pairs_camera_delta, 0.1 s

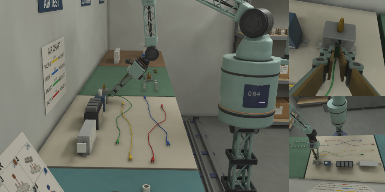R -191 -24 2141, -70 68 20, 0 -28 96, 11. Base. Camera 1484, 2 -96 -27

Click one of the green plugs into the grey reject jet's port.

position x=+0 y=+0 z=+0 rotation rx=+0.0 ry=+0.0 rz=+0.1 grip=+22 | base forward=+0 left=+0 turn_left=+0.0
